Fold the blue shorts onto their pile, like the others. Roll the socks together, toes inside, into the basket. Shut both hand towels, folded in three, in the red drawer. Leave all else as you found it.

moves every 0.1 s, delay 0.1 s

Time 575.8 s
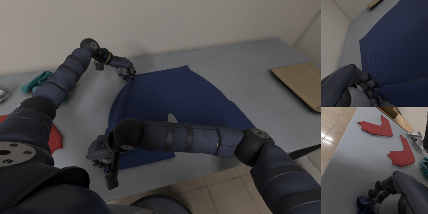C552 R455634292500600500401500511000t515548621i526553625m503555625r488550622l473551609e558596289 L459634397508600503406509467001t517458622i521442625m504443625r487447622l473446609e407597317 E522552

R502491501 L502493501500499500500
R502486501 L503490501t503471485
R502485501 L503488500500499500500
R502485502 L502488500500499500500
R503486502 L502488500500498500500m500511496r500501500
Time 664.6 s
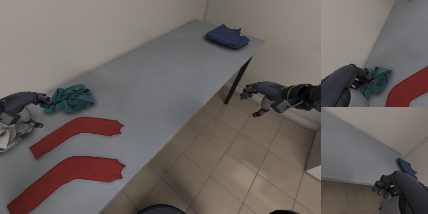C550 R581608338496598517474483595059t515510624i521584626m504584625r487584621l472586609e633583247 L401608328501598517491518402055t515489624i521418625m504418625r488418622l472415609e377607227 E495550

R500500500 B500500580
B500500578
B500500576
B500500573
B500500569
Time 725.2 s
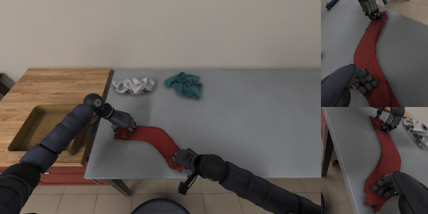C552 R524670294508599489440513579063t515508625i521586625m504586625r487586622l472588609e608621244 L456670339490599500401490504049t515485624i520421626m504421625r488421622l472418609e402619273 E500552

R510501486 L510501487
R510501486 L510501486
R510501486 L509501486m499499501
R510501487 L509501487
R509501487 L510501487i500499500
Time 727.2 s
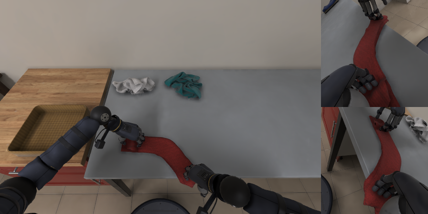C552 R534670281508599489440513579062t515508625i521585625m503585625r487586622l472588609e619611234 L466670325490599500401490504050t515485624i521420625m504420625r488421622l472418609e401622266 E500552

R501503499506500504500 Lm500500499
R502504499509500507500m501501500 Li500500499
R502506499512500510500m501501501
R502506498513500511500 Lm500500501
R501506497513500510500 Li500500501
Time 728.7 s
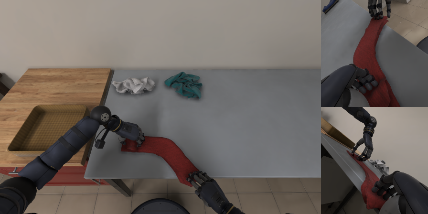C552 R534677281460576551453435560055t515512624i521581625m504583625r487581622l472583610e580613181 L466670325490599500401490504050t515485624i521420626m504421625r488421622l472418609e401622266 E500552

R499500502t500506500i500497500m500499500r500495500l500495500
R498498501t500503500m500497500r500497500l500498500
R499497501t500506500i500497500r500495500l500495500 Li501500499
R499497501499499499500t501515498i500492499m500495499r500496500l500496500
R499497501t500501500i500499500m500498500
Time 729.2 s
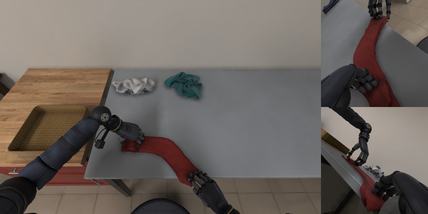C552 R533676282458572555456431557046t515517624i521578625m504579625r487577621l472579610e578614181 L466670325490599500401490504050t515485624i521421625m504421625r488421622l472418609e401622266 E500552

R499497501499500499500t500508499i500494500m500496500r500496500l500496500
R499497502t499498501i500498501r500498500l500498500 Li500500501
R499497502499500499500t500502500i500496500m500495500r500496500l500496500
R499497501i500497500m500495500 Li499501501
R499498501499500499500t500503500i500495500m500495500r500495500l500496500
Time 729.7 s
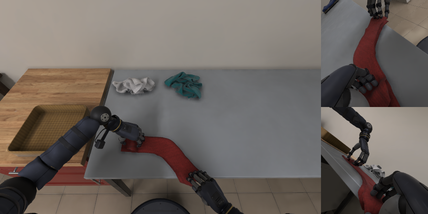C552 R533675283459574553454433559034t515524624i521571625m504573625r487571622l472573610e580613181 L466670325490599500401490504050t515485624i522421625m504421625r488421622l472418609e401622266 E500552

R499498501m500495500r500497500
R499497501499500500500t500505499i500497499m500499499r500496500l500495500
R499497501499500500500t501517496i500491498m500496499r500496500l500495500
R499497502499500499500t503529490i500485496m500493498r500496500 Li500499499
R499498502t503530487i500484495m500491498l500498500
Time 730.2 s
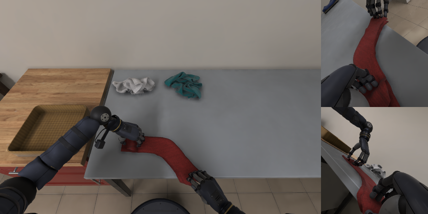C552 R532673283460575552454434560013t516536622i521562624m504567624r487565622l472567610e583612181 L466670325490599500401490504049t515485624i521421626m504421625r488421622l472418609e401622266 E500552

R499498501t502520490i499488496m500491498r500496500l500496500
R499498501499500500500t502513494i499489496r500496500l500495500
R499498502t502512495i499487496m500495499r500495500l501495500
R499498502t503513494i500486495m500496499r500496500l501496500 Li500500501
R498498502t499485507i500502501m500503503l500498500
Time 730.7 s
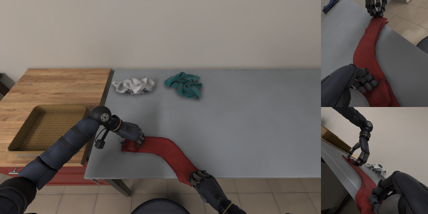C552 R531672284460576551453435561000t516552617i521557624m504556622r487559622l472561610e584612182 L466670325490599500401490504050t515485624i521421625m504421625r488421622l472418609e401622266 E500552

Rt500488506i500502501m500504503r500498500l500498500
Rt501502500i499495498m500500501r500498500
Rt500497502i500501501m500501501l500498500
Rt501509497i500496499m500497499 Lm501499500
Rt503519491i499489496m500494498r500499500
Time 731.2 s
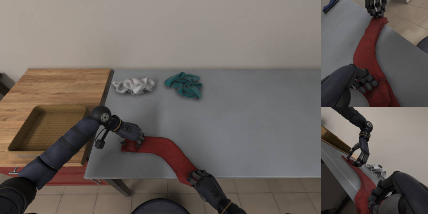C552 R531672285460576551453435560000t515544622i521557625m504558625r487556622l472558610e584612182 L466670325490599500401490504050t515485624i521421626m504421625r488421622l472418609e401622266 E500552

Rt504528485i499484493m500491496r500498500l500499500
R500499500t504524486
Ri499484493l500498500
R500500500t500492505i499498501m500499502r500495500l500494500 Lm499500500
Ri499498501r500495500 Li500499499
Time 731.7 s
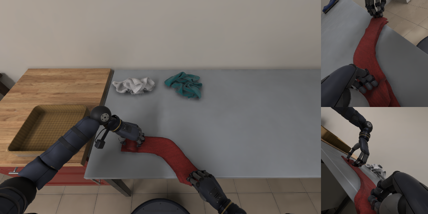C552 R531672285460576551453435561000t515552619i522557625m504554623r487554622l472555610e585612182 L466670325490599500401490504050t515485624i521421626m505420625r488421622l472418609e401622266 E500552

Rt500494504i499496500m500498501r500495500l501495499
Rt500500501i500493499m500495500r500497500
Ri500493499r500498500
Ri500493499m501495500l500499500
Ri500493499 Li500500501
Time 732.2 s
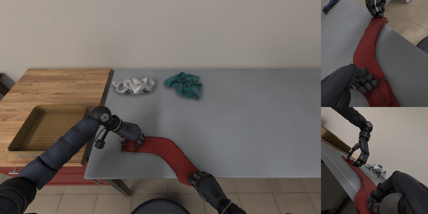C552 R531672285460576551453435560000t515544625i521554626m503550626r487548622l473549609e585612182 L466670325490599500401490504050t515485624i521420625m504421625r488421622l472418609e401622266 E500552

Rt501512496i499491497m501496498
Rt503526488i498485493m501492495
Rt505538480i497480490m501489494
Ri497480490 Lm500500501
Rm501489494
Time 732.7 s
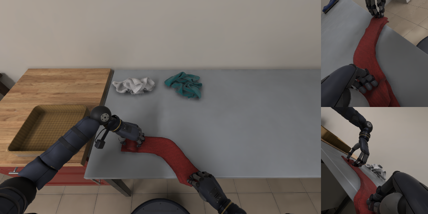C552 R531672285460576551453435560000t513548624i522551626m503549626r487547622l473549609e585612182 L466670325490599500401490504050t515485624i521421626m504421625r488421622l472418609e401622266 E500552

hold
hold
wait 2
R499499501498500498500t506527485i497483491m503491494r500501500l500501500 L499496500500500499500
R498497502495500496500t504513494i498490496m502496497r500503500l500503500 L499491500500500497500
R498496504492500494500t502489501i499506500m500512502r500510500l499512501 L499489501500500496500
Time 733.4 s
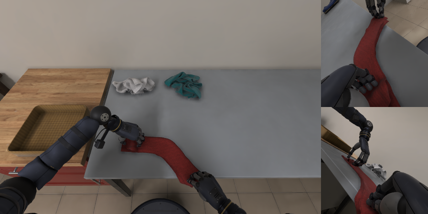C552 R531671285462578549452438562000t514551623i522551626m505550626r487548622l473549609e589611184 L466669325491600500400491504050t515485624i521421626m504421626r488421622l472418609e400622266 E500552

R497497504491500493500i499502500m499504500r500506500l499505500 L499488501500500496500m500500499
R497499503490500492500t501482502i499508499m500511500r500512500l499510500 L500488500500500495500
R499504502490500492500t501491502i499502500m500501499r500502500l501502500 L500489500500500496500
R503508499493500495500t500489501i499509500m500509500r500509500l500508500 L499492501500500497500
R503510497498500498500t500496500i500503500m500503500r500503500l501504500 L499496500
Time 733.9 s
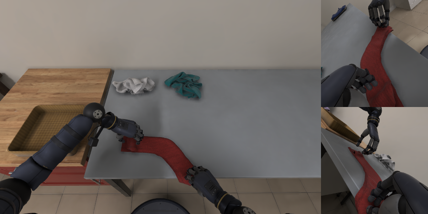C552 R530672286473590535445456571008t515536624i521558626m504558626r487559622l472560609e614607207 L465663325499600500400499504050t515485624i521421626m504421625r488421622l472418609e398621264 E500552

R503508495501500500500t500489500i500511500m500512500r500509500l500511500 L499498499
R504508494501500501500t500483500i500520499m500518500r501512500l499517500
R504507494503500503500t500480500i500526498m500526499r500518500l499518500
R506506494504500504500i500522497m500523498r500515500l501514499
R506505492505500504500i500507500m500511499e448505453
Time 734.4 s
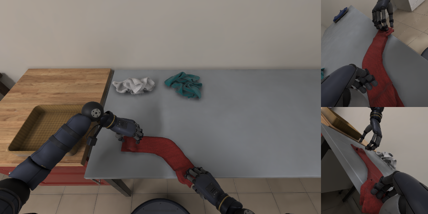C552 R532675283470588537446452570055t515514625i521585625m504585625r488578622l471582610e603608193 L465662325500600500400500504050t515485624i521421626m504421625r488421622l472418609e397620264 E500552

R504505494508500505500i500497501m500497501e437508458
R503506496510500507500i500493502m500492502e437511471
R501506499511500509500
R500506500512500510500e463513498
R500505501513500510500t500502500i500498500m500497500r500499500l500499500e477513506
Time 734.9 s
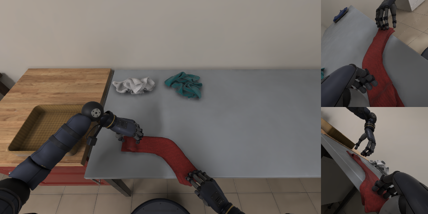C552 R533677282459576552454434560059t515510625i521584626m504584625r487584622l473586609e574614180 L466662325500600500400500505050t515485624i521421626m504421625r488421622l472418609e398620265 E500552

R499505501513500510500t500505500m500499500r500496500l500495500e488513510
R499504502512500510500t500503500i500498500m500497500r500497500l500497500e495513513
R499503502512500510500t500505500i500497500r500495500l500495500e499513515
R498502503512500509500t501513498i500492499m500495499r500496500l500496500e500513517
R498502503511500508500t500502500i500499500m500499500e502513518
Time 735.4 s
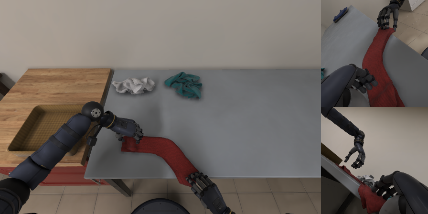C552 R532678283448552568468414541051t515515625i521580626m504581625r487579622l473581609e571622187 L465662325500600500400500505050t515485624i521421626m504421625r488421622l472418609e398620265 E500552

R498502503510500508500t500510498i500494499m500495499r500495500l500496500e504512518
R498502502508500507500t501515497i500491499m500493499r500495500l500496500
R498501502506500504500t501511498i500493499m500494499l500496500e502507512
R499500501503500502500t500503500i500496500m500496500r500495500l500496500
R500501500t499497501m500497500r500495500l500495500
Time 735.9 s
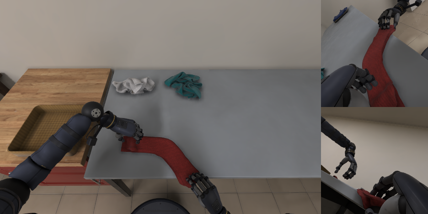C552 R531678284443534575479406527025t516532622i521570624m504574624r487573622l473574609e572626195 L466662325500600500400500505050t515485624i521421626m504421625r488421622l472418609e398621265 E500552

Rt499496502m500498501r500495500
Rt499496501l500497500
Rm500498500r500496499l500498500
R500501500r500495499l500498500
Rt500498501i500500501
hold
Ri500501500r501498499
Ri500499500m500498500l500499500
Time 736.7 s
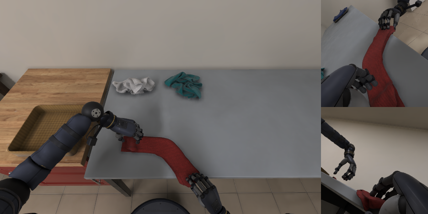C552 R531678285443533575479406526031t515525624i521570626m504572625r488570622l472568609e572627195 L466662325500600500400500505050t515485624i521421626m504421625r488421622l472418609e398621265 E500552

hold
R500500501500500500500i500499500r500498500
R498498502501500502500r500499500l500501500e503502503
R497496503502500502500t500501500i500499500m499500500r500496500e504502504
R499496502t501508498i500496499m500499499r500495500l500499500
R500495500t502518495i500491498m500496499
R500496499t503527490i499486496m501493498
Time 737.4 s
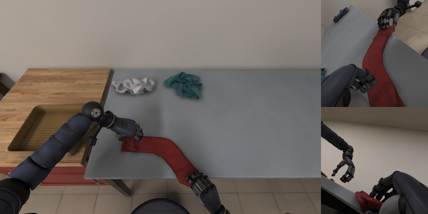C552 R530676285442531575481405524019t516533623i521565624m504570624r488565622l472567609e573627195 L465662325500600500400500505050t515485624i521421626m504421625r488421622l472418609e398620264 E500552

R500496499t503528488i499484495m500491498l500499500
R501496499t502520491i500487496m500492498r500498500l500498500
R501496499m500494499r500497500l500497500
R501496499t502518491i500484494m500495499r500496500l500496500
R501496499t502518491i499482494m500495499r500496500l500496500
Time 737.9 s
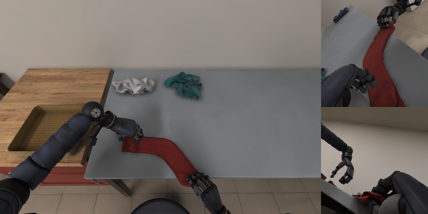C552 R531674285442531575481405524000t517547619i522562624m504560623r488562622l472564609e574625194 L465662325500600500400500504050t515485624i521421626m504421625r488421622l472418609e398620265 E500552

R501497499t502519491m500495499r500496500l500496500
R500497499t502519490i498481493
R500497500t502520489i498480492m500495498r500497500l500498500
R500498500i498479492l500498500
R500498500m501495498
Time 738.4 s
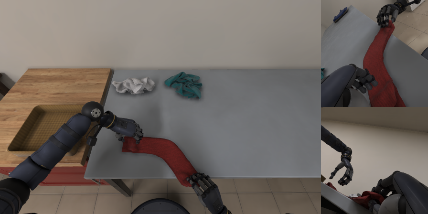C552 R531672285442531575481405524000t517547620i522562625m504558623r488557622l472559609e574625193 L465662325500600500400500504050t515485624i521421626m504421625r488421622l472418609e398620265 E500552

Rt502521489
R501499500
Ri499478492m500495498r500499500l500499500
R500499500m500494498
Rt502522488
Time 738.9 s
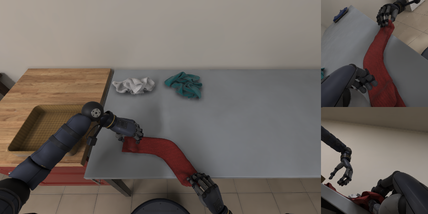C552 R531672285442531575481405524000t517547620i524561626m504558623r488556622l472557609e575624192 L465662325500600500400500505050t515485624i521421626m504421625r488421622l472418609e398621265 E500552

Rm500494498r500499500l500499500
Ri495478491r500498500
Rt502523487m500494497l500499500
hold
hold
R500498500497500498500
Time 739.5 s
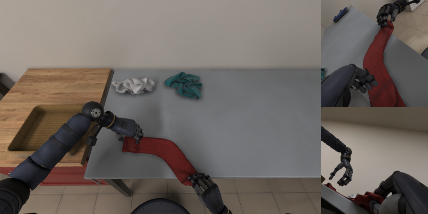C552 R531672285442531575481405524000t515548620i516562626m503556623r488553622l472556609e575624192 L465662325500600500400500505050t515485624i521421626m504421625r488421622l472418609e398621265 E500552

R500496500495500496500 L499499500500500499500
R500495500493500494500 L498499500500500498500
R499494501490500493500 L497499499500499498500
R499493501488500492500 L496498499500499497500
R499493501488500491500 L497498500500500497500
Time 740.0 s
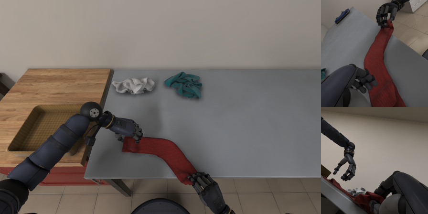C552 R531670285446546570472411537000t515548620i516562626m503556623r488553622l472556609e580618186 L465661325503600500400503504050t515485624i521421626m504421625r488421622l472418609e397620263 E500552

R499493501488500490500 L497499500499500497500
R498493502487500490500 L496499500499500497500
R498493502487500490500 L496499500500500498500
R498493503488500490500 L496498500500500498500
R497493504488500490500 L497498500500499497500
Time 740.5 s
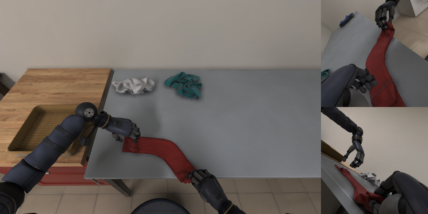C552 R530667285455569557458428555000t516548620i516562626m503556623r488553622l472556609e590611184 L463661325507600500400507504050t515485624i521421626m504421625r488421622l472418609e396620262 E500552

R497493504487500490500 L497499500500499497500
R497494504487500490500 L496499500500500497500
R497495505487501490500 L496498500500500497500
R497495505487501490500 L497498500500500498500
R497496505487500490500 L497498500500500498500
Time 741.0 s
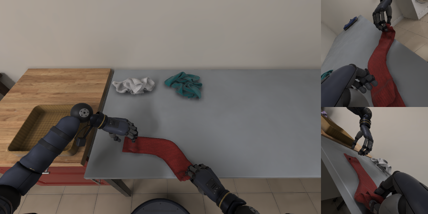C552 R529664287472589536446454571000t516548620i516562626m503556623r488553622l472556609e614607205 L461660325513599500401513503050t515485624i521421626m504421625r488421622l472418609e394620260 E500552

R498497505487500490500 L496499500500500497500
R497497505487500490500 L496499500500499497500
R496497505487500490500 L496498499500499497500
R495497506487500490500 L496498499500500497500
R495497506487500490500 L496499500500500497500
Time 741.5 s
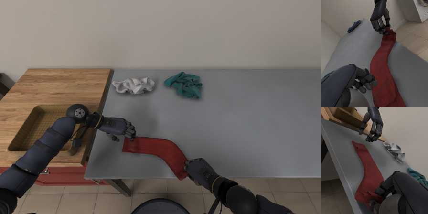C552 R528663289490599513440484579000t516548620i516562626m503556623r488553622l472556609e617612228 L459658324519598500402519502050t515485624i521421626m504421625r488421622l472418609e393619258 E500552

R495498506487499490500e485518534 L497499500500500498500
R495499507487499489500e481519534 L497498500500500498500
R495500507487500489500e477519532 L497498500499500497500
R494500507487500490500e475518531 L496499500499500497500
R494501507487500490500e474516531 L496499499500500497500
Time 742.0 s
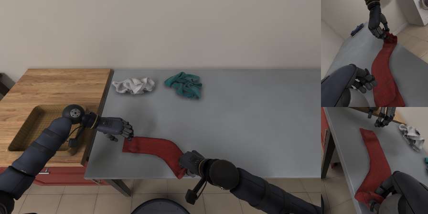C552 R526663291508599490439512579000t516548620i516562626m503556623r488553622l472556609e609620242 L458658324523597500403523502050t515485624i521421626m504421625r488421622l472418609e392619257 E500552

R494503508487500490500 L496499500500499497500
R494504508487500490500 L497498500500499497500
R494505508487500490500 L497498500500500498500
R494505508488500490500 L496498500500500498500
R494506508488500490500 L496499500500500497500
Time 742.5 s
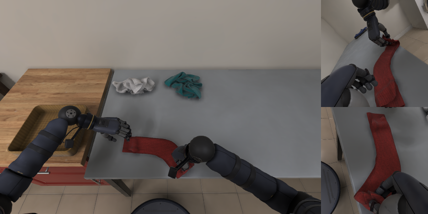C552 R523664295527589464445545570000t516548620i516562626m503556623r488553622l472556609e591628261 L456657324529596500404529501050t515485624i521421626m504421625r488421622l472418609e391619255 E500552

R494507508488500490500 L497499500500500497500
R494508508488500491500 L497498500500500497500
R495508507490500492500e482498522 L497499499500499498500
R496507505492500493500e488495520 L498499499
R498505504494500495500e492495515 L499499500500500499500
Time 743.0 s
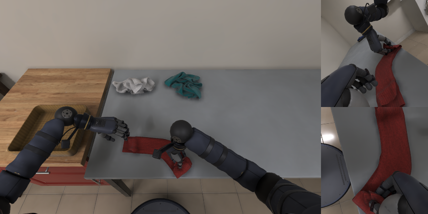C552 R520667298542573446455568558000t516548620i516562626m503556623r488553622l472556609e580628273 L454656324533594500406533500050t515485624i521421626m504421625r488421622l472418609e391619254 E500552

R499503502e496497508
hold
R500500500
hold
Rt503522488
R500498501504500503500t502516492i504479493m501496499r500502500l500501500
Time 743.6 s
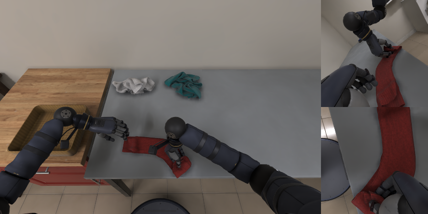C552 R520668299544570444457571555000t516548620i516562626m503556623r488553622l472556609e579627275 L454656324534594500406534501050t515485624i521421626m504421625r488421622l472418609e391619254 E500552

R499496501510500508500t500501499i504488496m501500500r500505500l500504500
R499496501513500510500t499485504i503500499m501506502r500508499l500508500
R500497500514500511500t497485504i502498499m500504501r500505500l500505500
R500498500513500511500t497480503i501507500m500509501r500509500l500508500
R499499501513500510500t499492501i501503500m500502500r500503500l501503500
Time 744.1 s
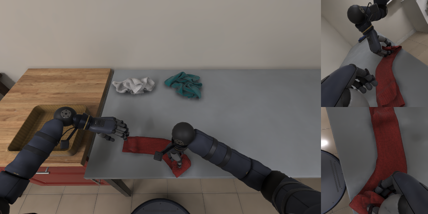C552 R519667300531586460447551568011t515535624i521560625m504561625r488561622l472563609e589627267 L454656324534594500406534501050t515485624i521421626m504421625r488421622l472418609e391619254 E500552

R499500501513500510500t500492500i500507500m500507500r500507500l501507500
R500501500513500511500t500499500i500502500m500502500r500503500l500503500
R500501500514501511500t500495500i500507500m500507500r500507500l500507500
R500502500514501510500t500498500i500502500m500502500r500502500l500503500
R500502501512500510500t500494500i500506500m500506500r500506500l500506500
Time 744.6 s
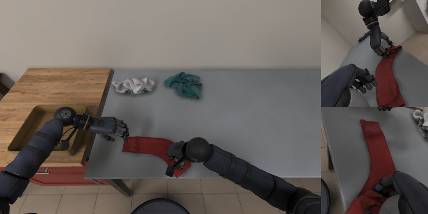C552 R518668301515597481441524577027t515526624i521568625m504568625r488569622l472570609e597626257 L454656324534594500406534501050t515485624i521421626m504421625r488421622l472418609e391619254 E500552

R499502501511500509500t500497500i500502500m500502500r500502500l500502500
R499503501509500507500t500493500i500506500m500506500r500506500l500506500
R499503501507500505500t500498500i500502500m500502500r500502500l500502500
R499501501505500504500t500494500i500506500m500506500r500506500l500506500
R499501501t501495500
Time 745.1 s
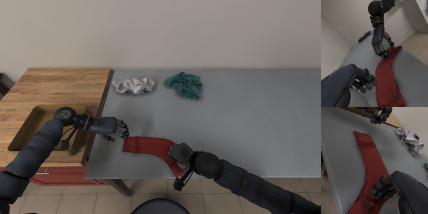C552 R517669303499600501439499579041t514519624i521575625m504575625r488575622l472578609e604623246 L454656324534594500406534501050t515485624i521421626m504421625r488421622l472418609e391619254 E500552

Rt501494500r500504500
R500500501
R500497500501500500500
R500493500501500501500
R501489499502500502500
